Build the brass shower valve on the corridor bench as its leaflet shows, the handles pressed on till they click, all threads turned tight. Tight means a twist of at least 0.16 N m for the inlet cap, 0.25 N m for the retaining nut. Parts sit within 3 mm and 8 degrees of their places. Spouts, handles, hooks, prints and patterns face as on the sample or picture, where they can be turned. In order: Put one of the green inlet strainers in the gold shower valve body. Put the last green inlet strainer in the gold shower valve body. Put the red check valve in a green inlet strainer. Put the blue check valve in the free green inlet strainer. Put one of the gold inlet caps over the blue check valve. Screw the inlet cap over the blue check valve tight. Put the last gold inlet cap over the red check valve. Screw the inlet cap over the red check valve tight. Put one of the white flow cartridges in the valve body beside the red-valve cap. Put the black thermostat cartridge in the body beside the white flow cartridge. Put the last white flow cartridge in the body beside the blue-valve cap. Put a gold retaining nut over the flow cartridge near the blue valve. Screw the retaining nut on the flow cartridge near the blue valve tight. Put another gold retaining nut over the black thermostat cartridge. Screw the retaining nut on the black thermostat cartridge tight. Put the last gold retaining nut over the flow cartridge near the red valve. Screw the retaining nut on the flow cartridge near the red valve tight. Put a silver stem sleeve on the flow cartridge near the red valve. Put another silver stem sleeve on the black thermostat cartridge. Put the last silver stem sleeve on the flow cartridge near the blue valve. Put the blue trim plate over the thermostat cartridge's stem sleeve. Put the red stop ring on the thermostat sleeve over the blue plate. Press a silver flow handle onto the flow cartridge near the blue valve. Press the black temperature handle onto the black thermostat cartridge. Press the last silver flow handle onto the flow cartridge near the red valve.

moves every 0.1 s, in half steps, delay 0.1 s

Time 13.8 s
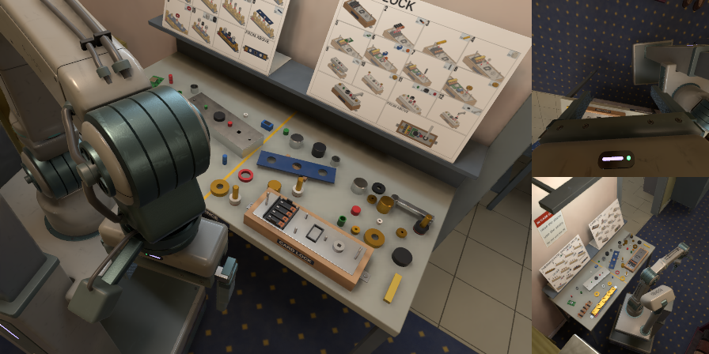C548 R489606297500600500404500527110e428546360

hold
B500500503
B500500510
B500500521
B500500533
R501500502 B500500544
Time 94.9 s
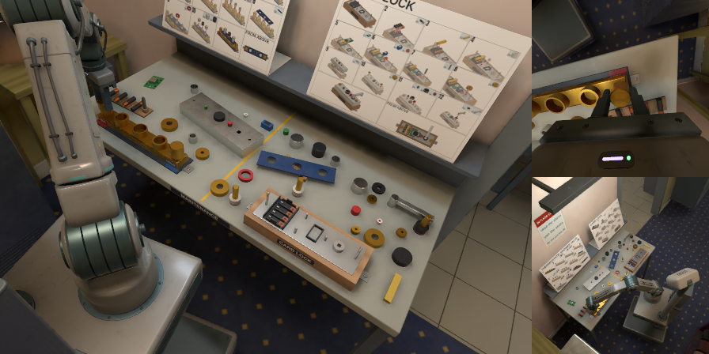C548 R402673460500600499433500574035e423568389

R503502501500616500500
R503502501500616500500
R503502501500618500500
R503502501500618500500
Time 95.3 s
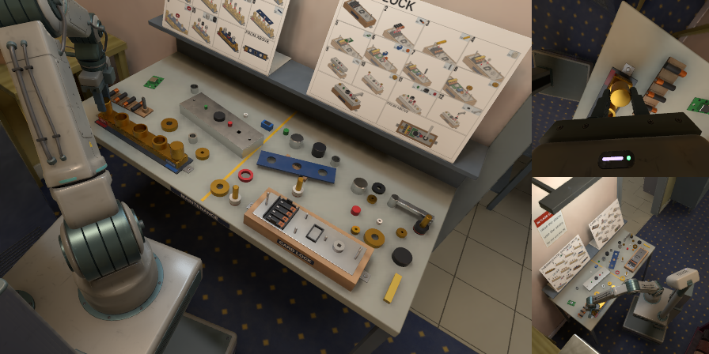C548 R402673460499600499509501600035e417569386

R503502501500618500500
R502502499500618500500
R502502499500618500500
R502502499499610498510e447524486
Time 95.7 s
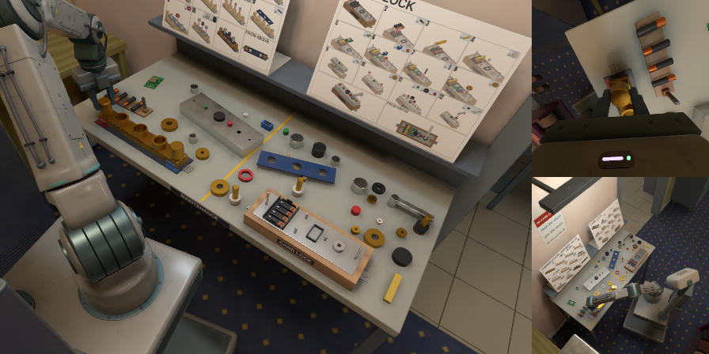C548 R402673460499600500580501560035e410570384

R502502499500570500509
R502502499500528500500e477512495
hold
R499500498500492500500
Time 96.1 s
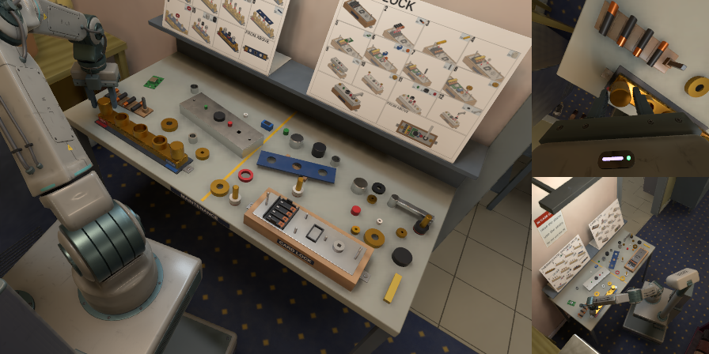C548 R402674460500600501599500511044e403574382

R497500499500452500500
R500500500500410500500
R501500502500386500500
R500500500500382500500
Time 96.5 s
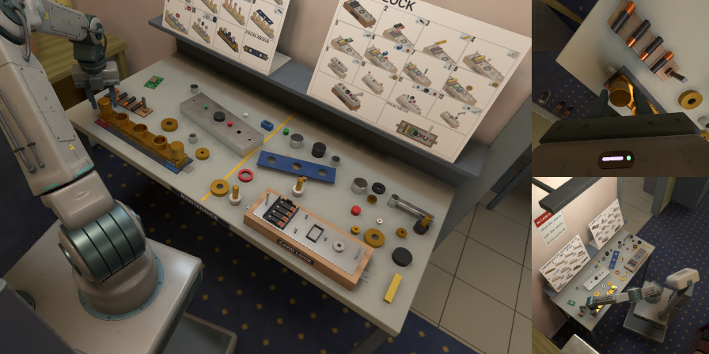C548 R402674460499600500591500541044e405572383

R500498500500382500500
R500498500500382500500
R500498500500382500500
R500500500500382500500
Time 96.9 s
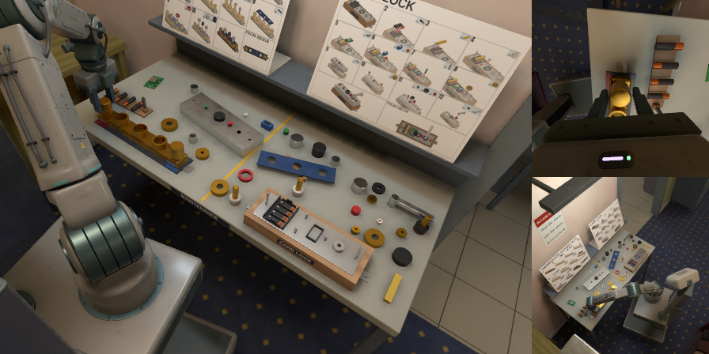C548 R402674460499600500530500595044e412570385

R500500500500382500500
R500500500500382500500
R502498499500384500500
R502498499500384500500
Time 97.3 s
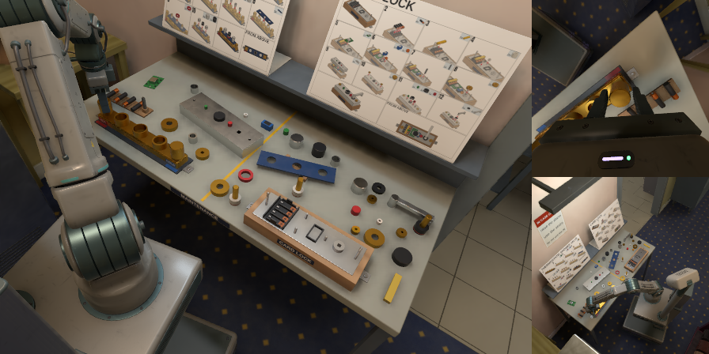C548 R402674460500600499449500586044e419569388

R502500499500382500500
R500500500500382500500
R500500500500382500500
R500500500500382500500
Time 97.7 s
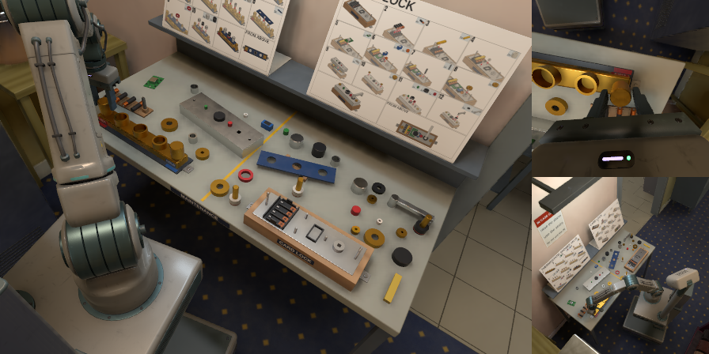C548 R402674460500600500402500520044e426568390

R500500500500382500500
R500500500500384500500
R500500500500384500500
R502500499500382500500
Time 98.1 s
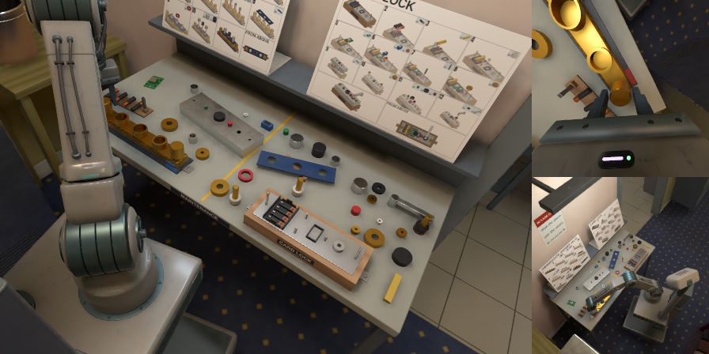C548 R402673460500600500420500441044e433568392

R502500499500382500500
R500500500500382500500
R500500500500382500500
R500500500500382500500e526506511
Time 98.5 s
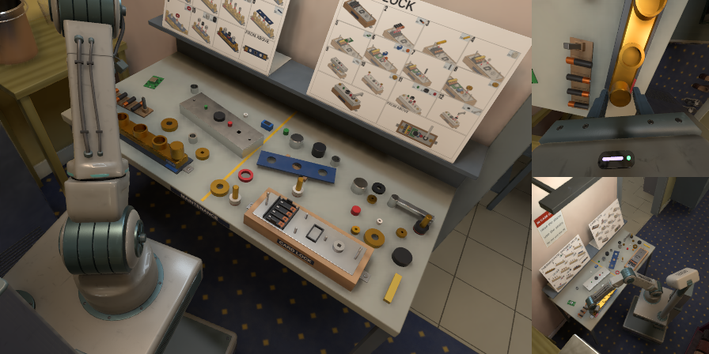C548 R402673460500600500490500400044e439569395

R500500500500382500500
R499500498500382500500
R500498500500384500500
R500498500500384500500
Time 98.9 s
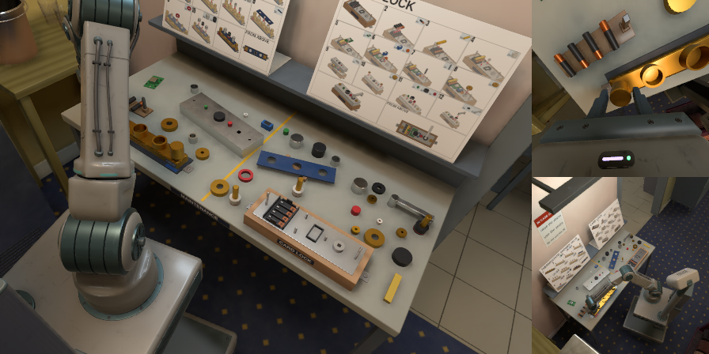C548 R402673460500600500568500426044e445571397

R500500500500382500500
R502500499500382500500
R502500499500382500500
R500500500500390500460
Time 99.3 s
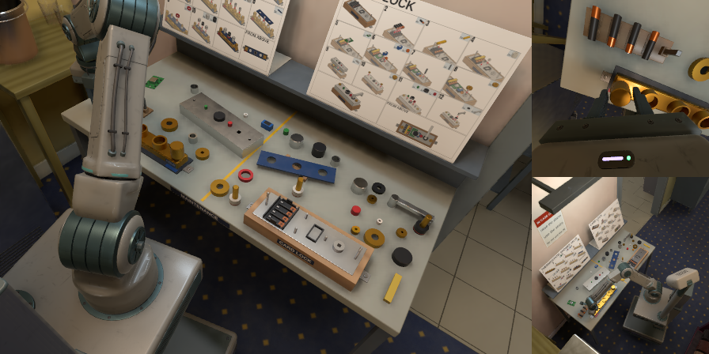C548 R402673460500600500600500501044e453574400

R500500500500428500460
R500500500500472500465
hold
hold
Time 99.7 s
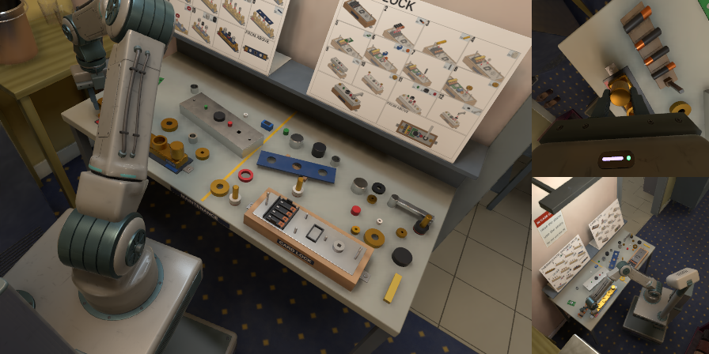C548 R402673460500600500586500551035e457576402

hold
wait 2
R500500500500548500500
R500500500500596500500
R500500500500620500500
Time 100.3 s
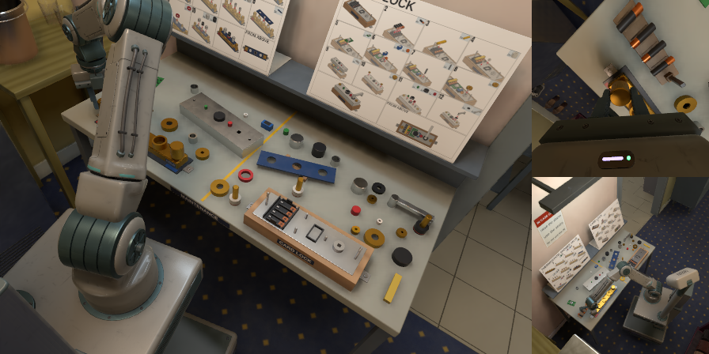C548 R402673460500600500595500531035e456576402

R500500500500620500500
R500500500500622500500
R500500500500622500500
R500500500500622500500
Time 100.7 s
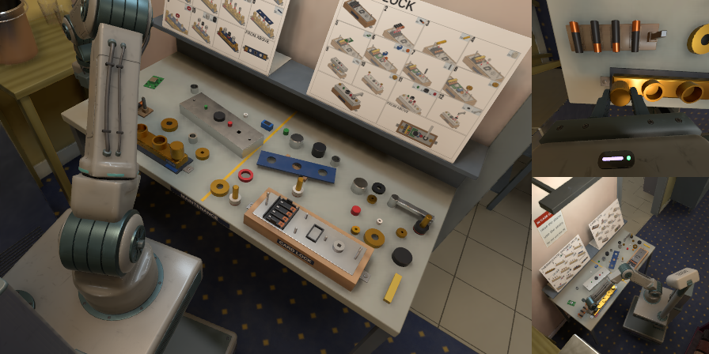C548 R402673460500600500586500448035e449572399

R500500500500622500500
R500500500500622500500
R502500499500622500500
R502500499500622500500
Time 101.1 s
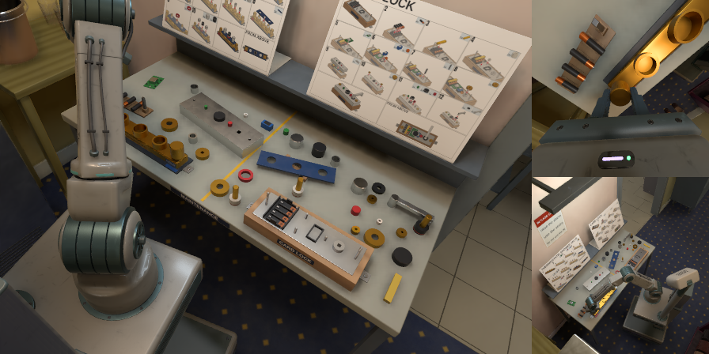C548 R402673460500600500516500401035e442570396

R502500499500622500500
R502500499500622500500
R502500499500622500500
R502500499500622500500
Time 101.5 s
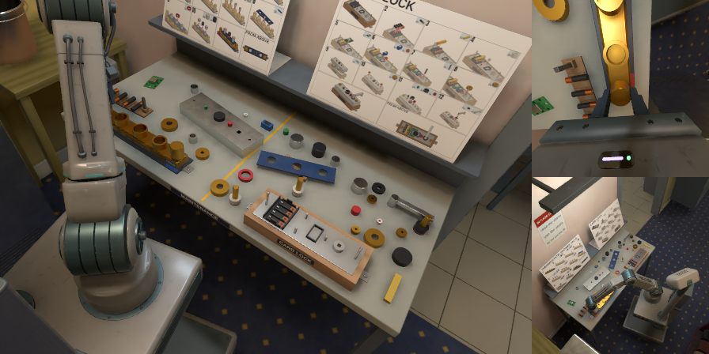C548 R402673460500600499435499424035e435568393

R502500499500622500500
R502500499500622500500
R502500499500622500500
R502500499500622500500
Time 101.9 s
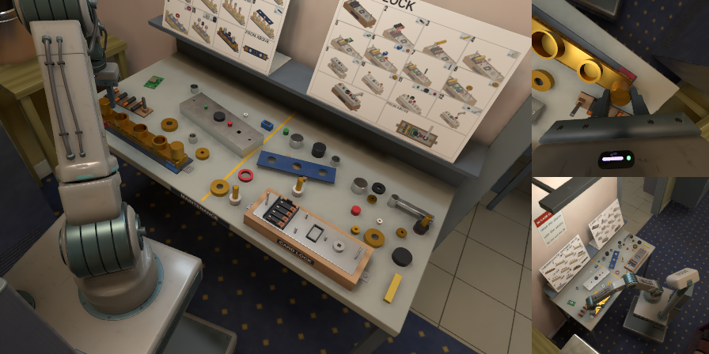C548 R402674460500600500400500500035e429568391

R502500499500622500500
R502500499500620500500e460504485
R502500499500620500500
R502500499500622500500
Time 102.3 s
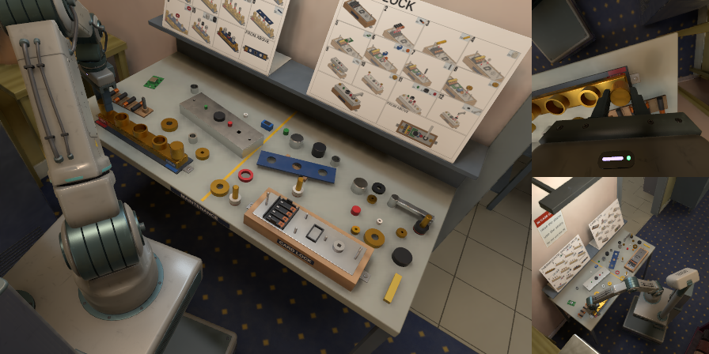C548 R402674460500600500435500576035e422568388

R500500500500622500500
R500500500500622500500
R500500500500622500500
R500500500500622500500
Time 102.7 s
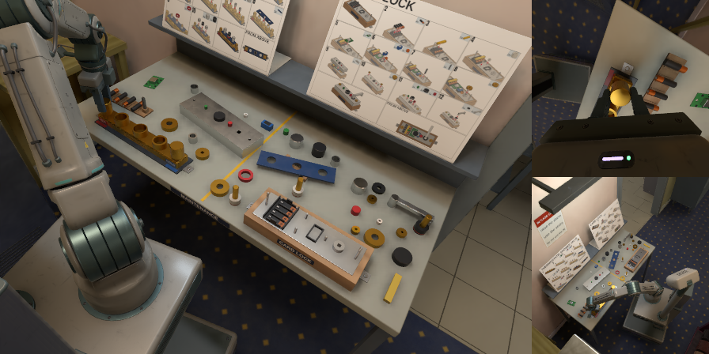C548 R402674460500600500516500599035e414569386

R500500500500622500500
R500500500500622500500
R500500500500614500510
R500500500500574500509
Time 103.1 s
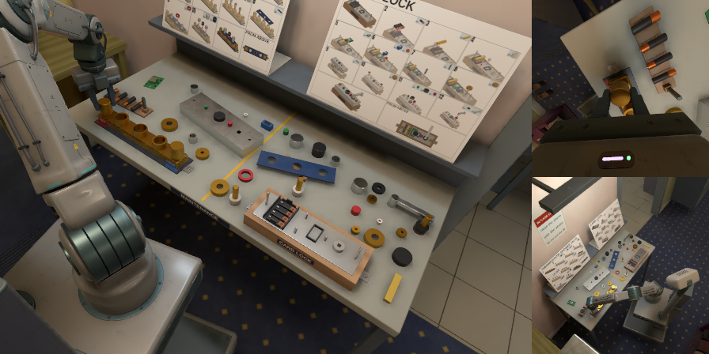C548 R402674460500600500585500552035e407572383

hold
hold
R500500500500492500500
R500500500500452500500
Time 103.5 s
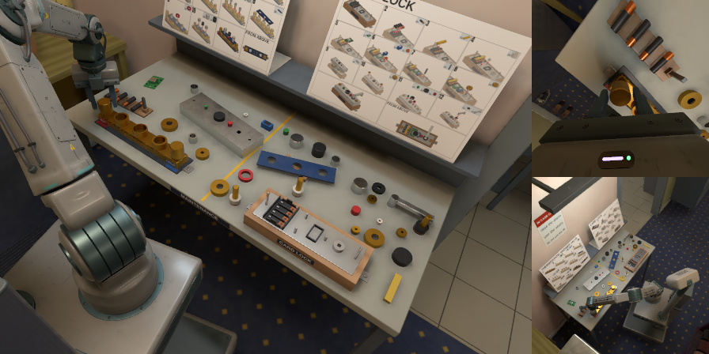C548 R402674460500600500595500532044e404573383

R500500500500408500500
R502500499500384500500
R502500499500378500500
R502500499500378500500
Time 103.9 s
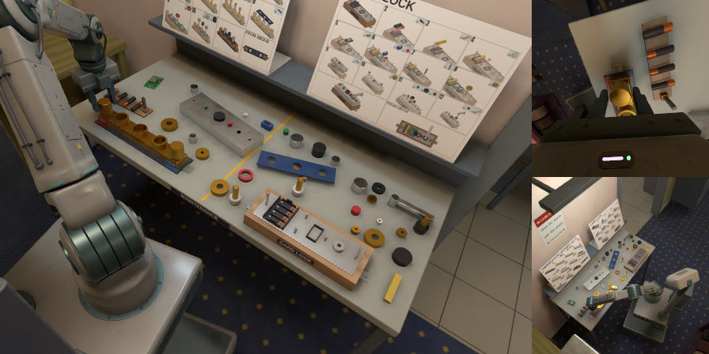C548 R402674460500600500557500582044e409571384

R500498500500378500500
R500498500500378500500
R500500500500378500500
R500500500500378500500
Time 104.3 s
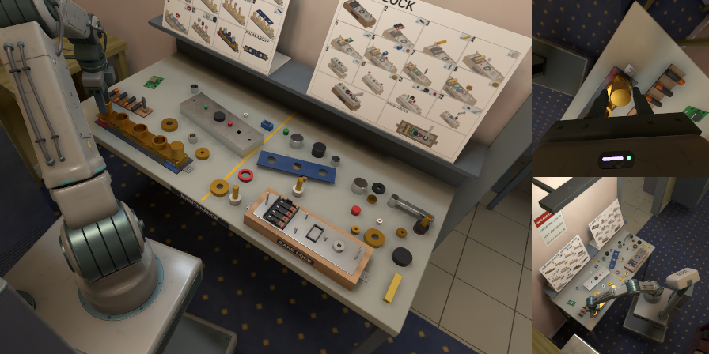C548 R402674460500600500474500596044e416569386

R500498500500378500500
R502498499500380500500
R502500499500380500500
R500500500499378498500
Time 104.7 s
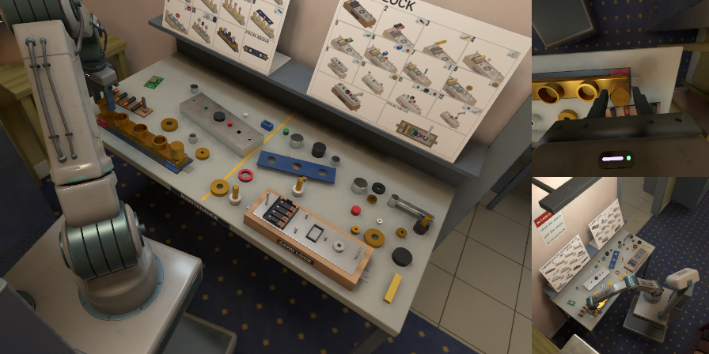C548 R402674460500600500410500543044e424568388

R500500500499378498500
R500500500500378500500
R500500500498378501500e526502511
R500500500500378500500
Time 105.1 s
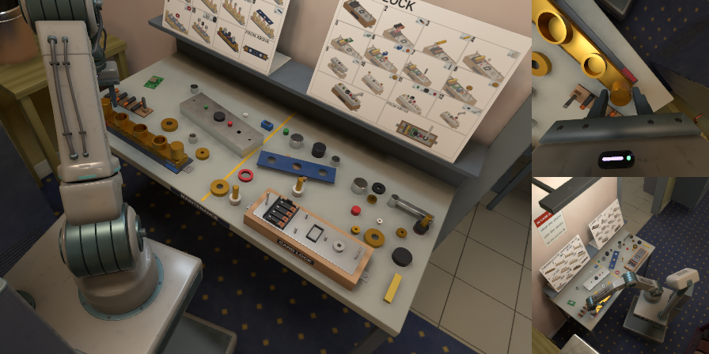C548 R402674460500600500409500459044e430568391

R500500500500378500500
R502500499500380500500
R502498499500380500500
R498500501500378500500
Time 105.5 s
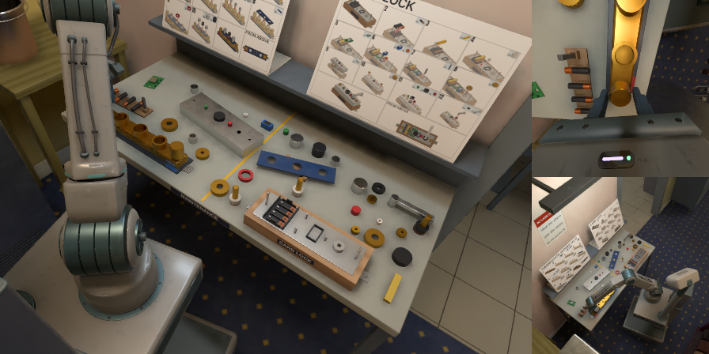C548 R402674460500600500472500404044e436568393

R500500500500378500500
R500500500500378500500
R500498500500378500500
R500498500500378500500
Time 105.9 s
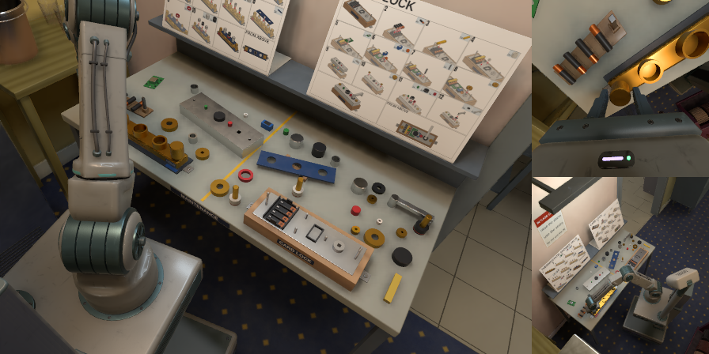C548 R402673460500600500555500417044e443570396

R500500500500380500500
R502500499500380500500
R500500500500378500500
R500500500500378500500
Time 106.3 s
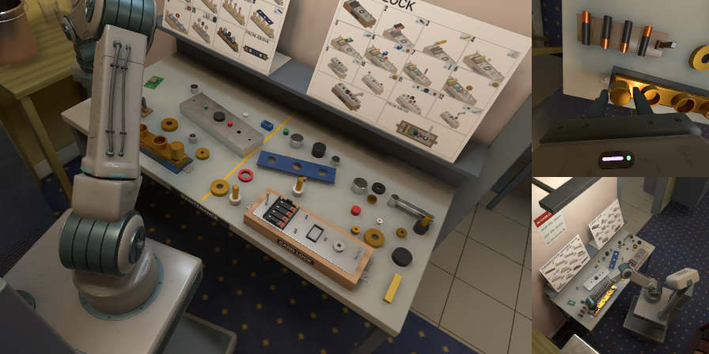C548 R402673460500600500599500488044e450573399

R500500500500386500460
R500500500500426500460
R500500500498470501465
hold
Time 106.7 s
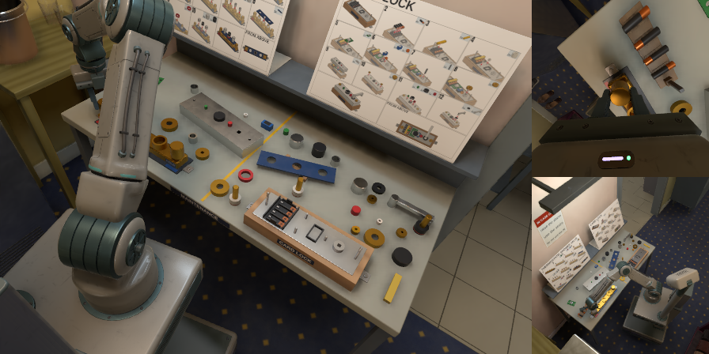C548 R402673460500600500586500551035e457576402

hold
hold
R500500500500548500500
R500500500500596500500
R500500500500620500500
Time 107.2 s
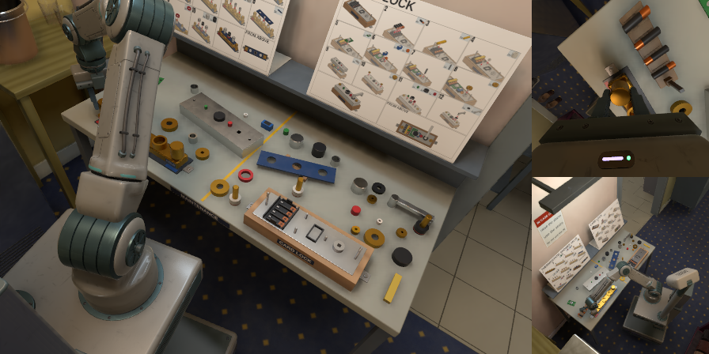C548 R402673460500600500591500542035e456576402

R500500500500620500500
R500500500500622500500
R500500500500622500500
R500500500500622500500
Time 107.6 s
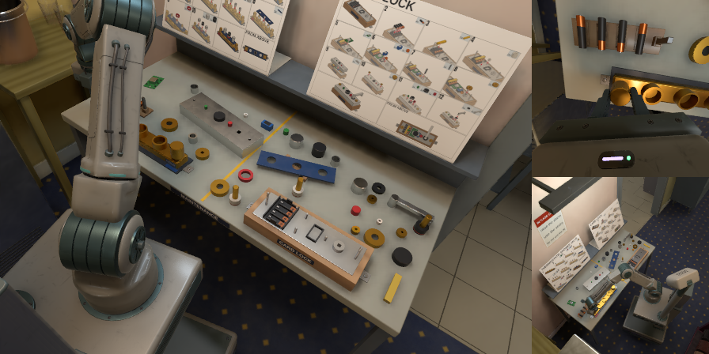C548 R402673460500600499591500459035e449572399

R500500500500622500500
R500500500500622500500
R500500500500622500500
R500500500500622500500
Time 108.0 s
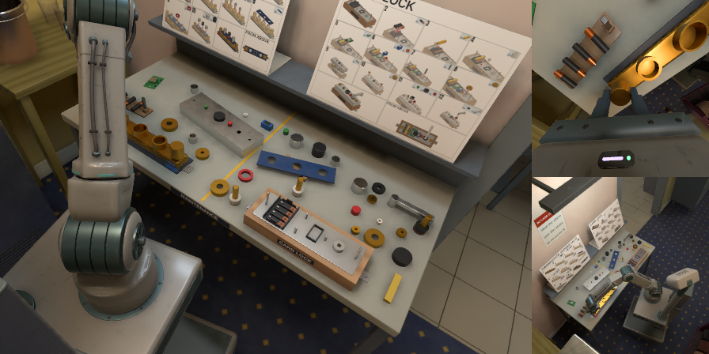C548 R402673460499600499527500404035e442570396

R500500500500622500500
R500500500500622500500
R500500500500622500500
R500500500500622500500
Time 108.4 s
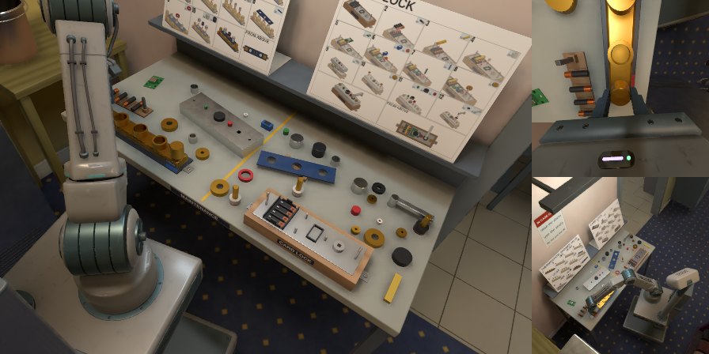C548 R402673460499600500444499417035e435568393

R500500500500622500500
R500500500500622500500
R502500499500622500500
R502500499500622500500
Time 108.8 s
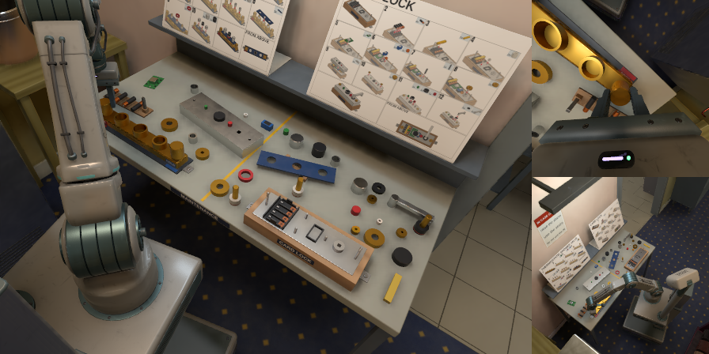C548 R402674460500600500401500489035e429568390

R502500499500622500500
R502500499500620500500e458504486
R502500499500620500500
R502500499500622500500
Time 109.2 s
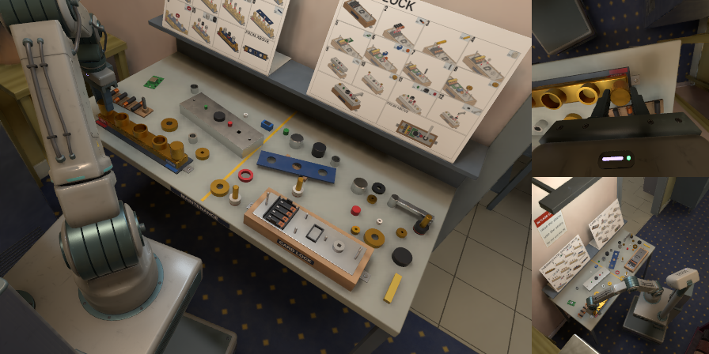C548 R402674460500600500427500568035e421568388

R502500499500622500500
R502500499500622500500
R502500499500622500500
R502500499499622498500
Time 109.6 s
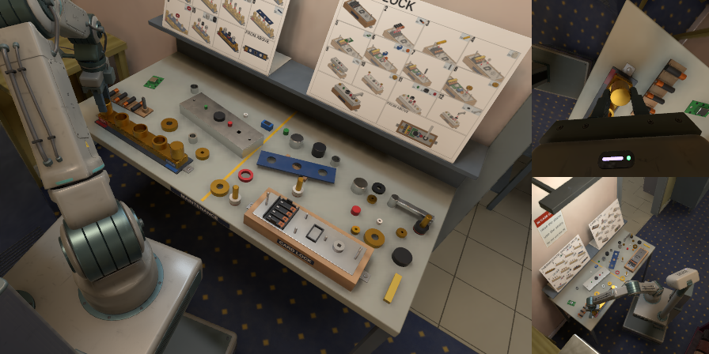C548 R402674460500600500504500600035e414569386

R502500499499622498500
R502500499500622500500
R502500499500614500500
R502500499500576500500
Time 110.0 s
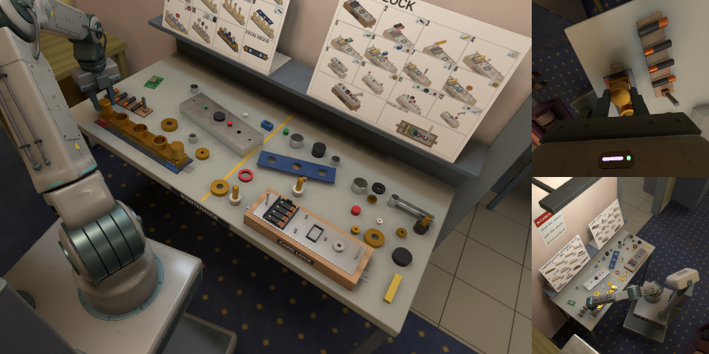C548 R402674460500600499579500562035e407572384

hold
hold
hold
R501500502500530500500
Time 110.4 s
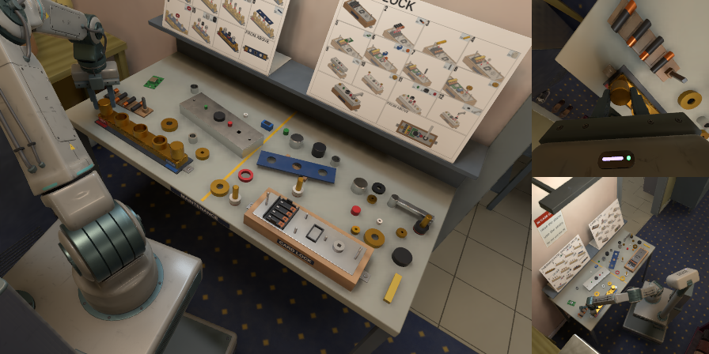C548 R402674460500600499595500533035e404573383

R501500502500552500500e464520492
R501500502500544500500
hold
hold
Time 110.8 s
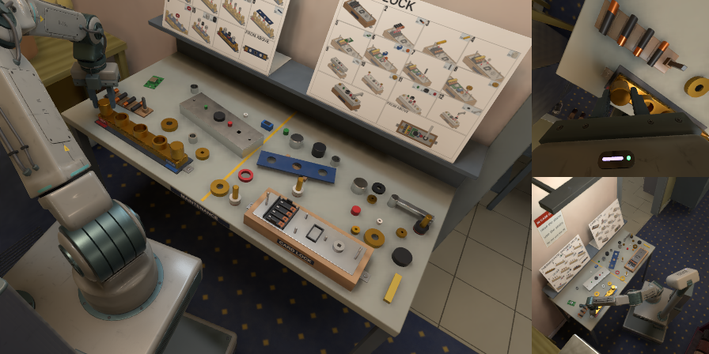C548 R402674460500600499599500510036e399576382

hold
R502500499500504500513
hold
hold
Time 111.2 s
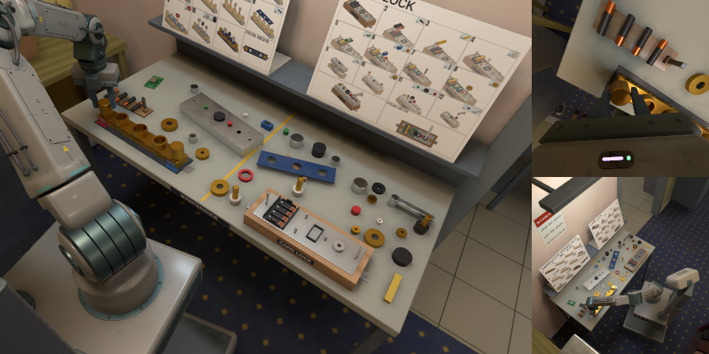C548 R402674460500600499600500508049e399576382

R497500499500500500500
hold
hold
hold
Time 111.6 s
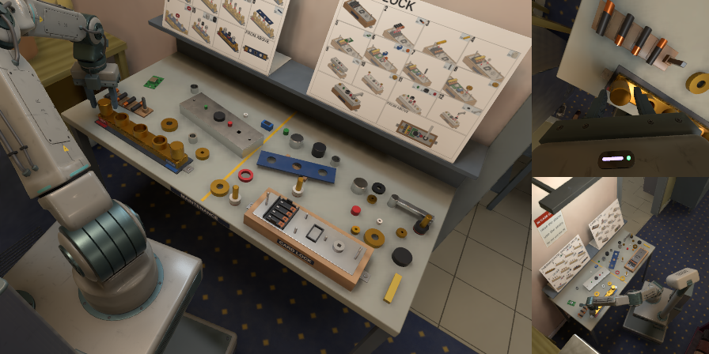C548 R402674460500600499600500507048e399576382

R500484500e491502491
R502464499500498500500e487498484
R507432496500496500500e501482477
R520412491500490500500e521462472
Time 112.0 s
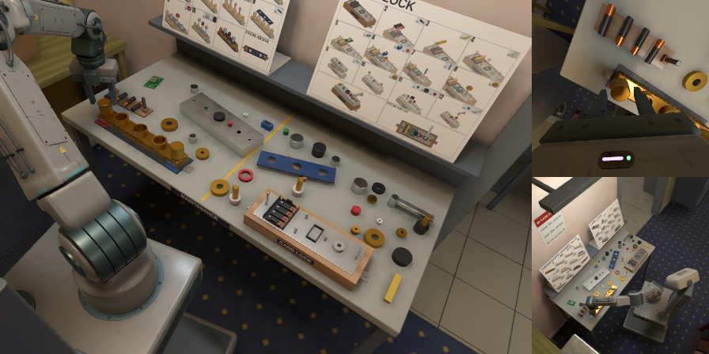C548 R402669460500600499600500508048e398576380

R557418475500470500500e546446468
R597444460500452500497
R623474453500442500500
R628490450500438500500
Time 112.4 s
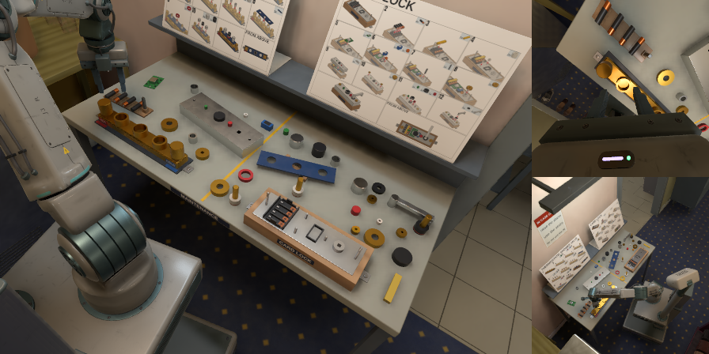C548 R416655454500600500595500532045e406566374

R627500449499436498500
R627500449499434498497
R627500449499434498500
R625500449500436500500
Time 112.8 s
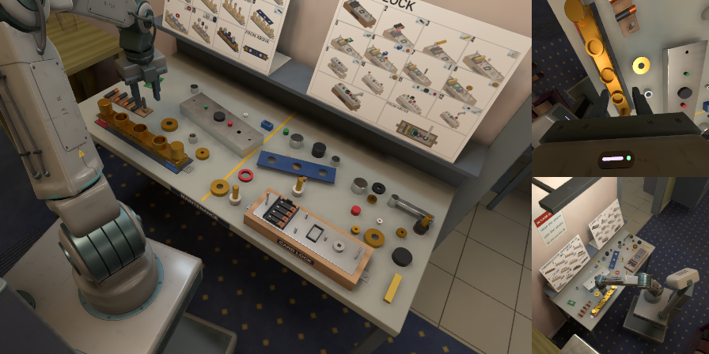C548 R442654444500600500571500571042e422556368

R625500449500436500500
R625498449500436500497
R627498449499436498500
R627500449499436498500
